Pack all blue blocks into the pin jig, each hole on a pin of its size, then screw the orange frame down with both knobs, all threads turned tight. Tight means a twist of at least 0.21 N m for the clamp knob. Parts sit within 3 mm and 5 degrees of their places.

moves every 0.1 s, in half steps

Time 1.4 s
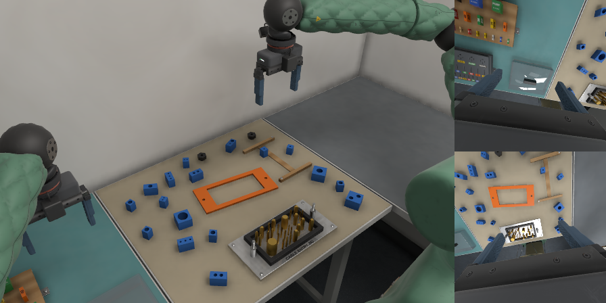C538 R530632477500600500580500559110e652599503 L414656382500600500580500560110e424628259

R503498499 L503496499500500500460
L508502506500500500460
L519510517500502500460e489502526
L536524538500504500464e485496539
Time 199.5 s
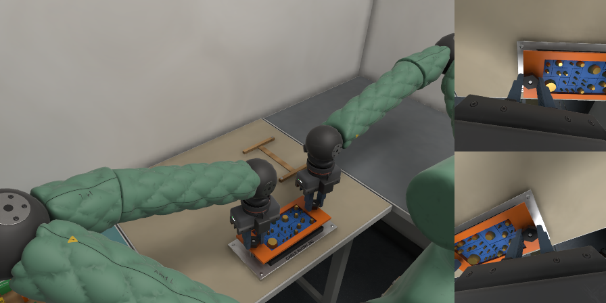C538 R556701444500600499590500543027e659620511 L513701412500600500590500543027e426600334

R499498497500550500500e496490498 L503498499500552500500e491518505
R499498497500588500500 L503498499500590500500
R499498497500602500500e496482494 L503498499500604500500e482536507
R499498497500604500500 L503498499500608500500e484534506
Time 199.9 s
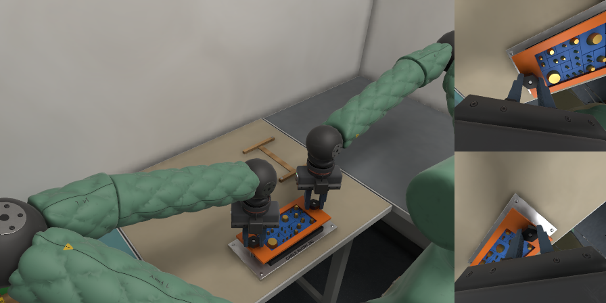C538 R556701444500600499600500490027e659616510 L513701412500600500599500489027e423605334

R499498497500608500500 L503498499500612500500e484534506
R499498497500606500500 L503498499500610500500e486534507
R499498497500608500500 L504498500500612500500
R501498498500606500500e492478492 L504498500500610500500e488534508
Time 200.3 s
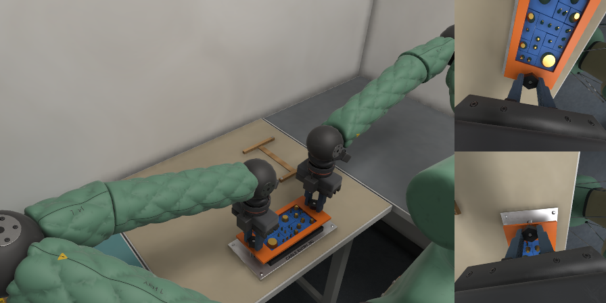C538 R556701444499600499562500422027e659611508 L513701412500600500559500419027e420611334

R501498498500608500500 L504498500500612500500
R499498497500608500500e489476491 L505498498500612500500e489530506
R499498497500604500500 L505498498500608500500
R499498497500608500500e488472488 L503498497500612500500e491530505
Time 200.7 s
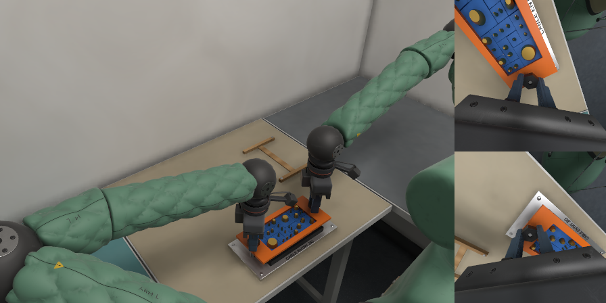C538 R556701444499600500487500401027e659605505 L513701412500600500480500402027e418617335

R501498498500608500500 L503498497500612500500
R501498498500606500500e486472487 L503498497500610500500e492528508
R501498498500606500500 L503498497500612500500
R501498498500604500500e485472485 L503498497500610500500e493528506
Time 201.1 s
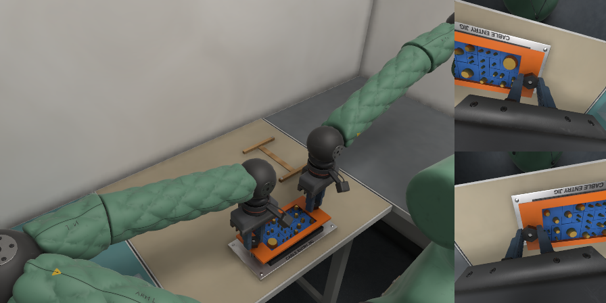C538 R556701444499600501425500434027e657598502 L513701412500600500419500441027e416622336

R501498498500600500500 L504498495500604500500
R501498498500590500500e486476487 L504498495500594500500e494524504
R501498498500582500500 L502498495500586500500
R499498497500572500500e485480489 L502498496498576499500e496520505
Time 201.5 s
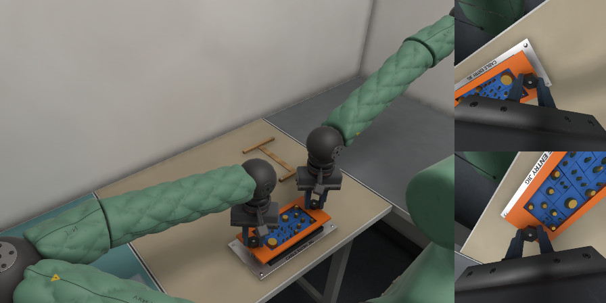C538 R556701444500600501400500500027e656591498 L513701412500600500401500511027e415626336

R499498497500562500500 L502498496498566499500
R501498498500548500500 L502498496500552500500
R501498498500536500500 L502498496500538500500
R499498497500520500500 L502498496500522500500
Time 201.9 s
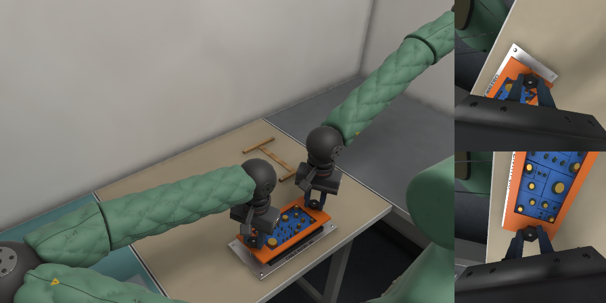C538 R556701444500600501409500542027e655588496 L513701412500600500415500553027e415629336

hold
hold
R499498497500502500519 L502498496500504500519
hold
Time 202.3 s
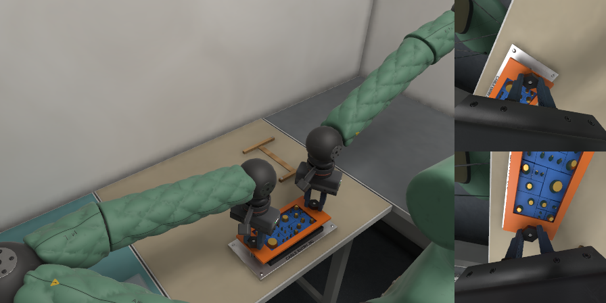C538 R556701444500600501410500544027e654587495 L513701412500600500416500555027e415629336

hold
R501498498500502500500
R503494499 L501494498
R502482501e505496498 L501482498e503490499
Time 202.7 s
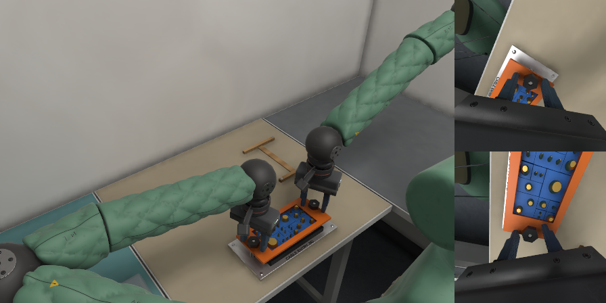C538 R556701444501600501410500545046e655587495 L513701412500600500417500556046e414629336

R503462503500494500500e518494493 L496462498500494500500e504480491
R508436512500484500500e543498492 L488436497500484500500e502474475
R512420523500476500500e560506493 L477420497500476500500e502472460
R516412533500470500500e568512495 L464412497500470500500e503472449
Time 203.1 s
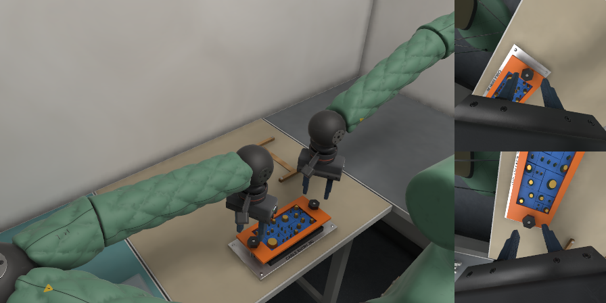C538 R557691446500600501407500537046e664586493 L511691411500600500413500549046e415622330

R518412543500466500500e569520497 L453412497500468500500e501476444
R519420547500470500500e563522497 L450420495500470500500e502482446
R516436544500478500500e545520498 L454436495499476502500e501490457
R512456532500488500500e527512499 L467456496499486502500e500496474
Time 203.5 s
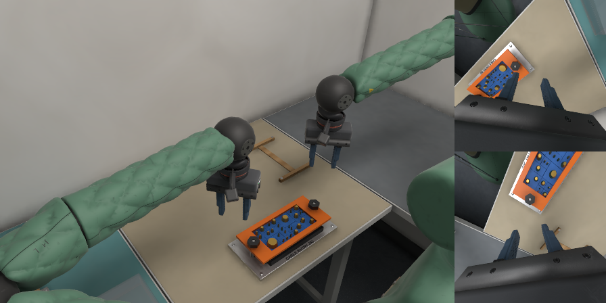C538 R561672457500600500401500513046e679590491 L499672411500600500403500526046e416618317

R508474517e511506500 L481474498
R504490506501498498500 L492488499
R502496501
L501498498500500500500
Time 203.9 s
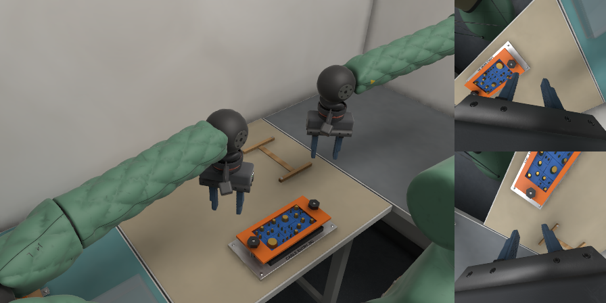C538 R562669460501600500401501511046e682590491 L497669411500600500403500524046e416617315

hold
hold
hold
hold
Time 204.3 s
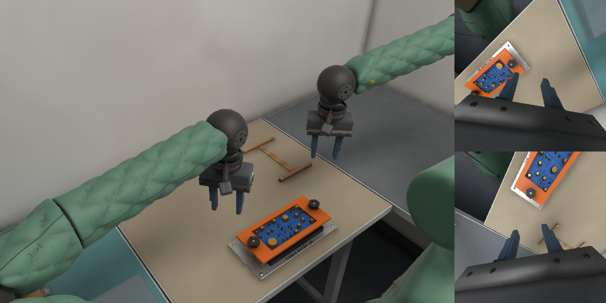C538 R562669459501600501401501511046e681590491 L497669411500600500403500524046e416617315

hold
hold
hold
hold
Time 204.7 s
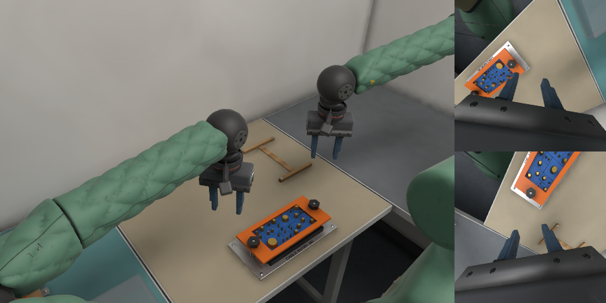C538 R562669459501600501401501511046e681590491 L497669411500600500403500524046e416617315

done
